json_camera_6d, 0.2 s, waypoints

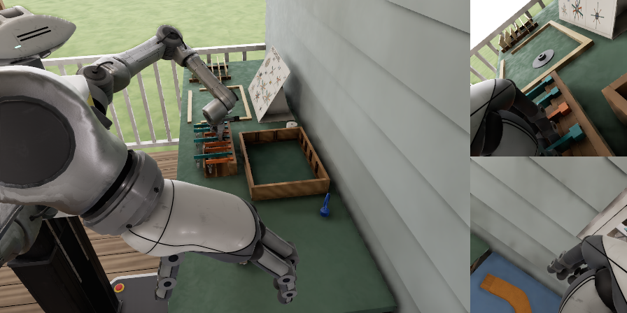R -15 129 340, 4 80 60, 99 -9 6, 104, tips 9 -10 133, 25 112 135, 7 113 135, -11 113 131. L -69 -86 1436, 3 76 65, 11 64 -76, 2, tips 17 -42 134, 26 -61 135, 7 -61 135, -11 -44 70. Base. Camera 852, -4 -80 -59
{"right": {"position": [-0.015, 0.129, 0.340], "rotation": [-0.098, -0.590, 0.802, 0.995, -0.088, 0.057], "gripper": 0.104, "thumb": [0.009, -0.010, 0.133], "index": [0.025, 0.112, 0.135], "middle": [0.007, 0.113, 0.135], "ring": [-0.011, 0.113, 0.131]}, "left": {"position": [-0.069, -0.086, 1.436], "rotation": [0.994, -0.091, 0.061, 0.106, 0.643, -0.759], "gripper": 0.002, "thumb": [0.017, -0.042, 0.134], "index": [0.026, -0.061, 0.135], "middle": [0.007, -0.061, 0.135], "ring": [-0.011, -0.044, 0.070]}, "base": [0.000, 0.000, 0.000]}

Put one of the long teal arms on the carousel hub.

{"right": {"position": [-0.015, 0.129, 0.340], "rotation": [-0.098, -0.589, 0.802, 0.994, -0.089, 0.056], "gripper": 0.104, "thumb": [0.009, -0.010, 0.133], "index": [0.025, 0.112, 0.135], "middle": [0.007, 0.113, 0.135], "ring": [-0.011, 0.113, 0.131]}, "left": {"position": [-0.068, -0.089, 1.434], "rotation": [0.994, -0.091, 0.061, 0.106, 0.643, -0.758], "gripper": 0.000, "thumb": [0.018, -0.056, 0.129], "index": [0.024, -0.054, 0.133], "middle": [0.007, -0.056, 0.132], "ring": [-0.011, -0.044, 0.067]}, "base": [0.000, 0.000, 0.000]}
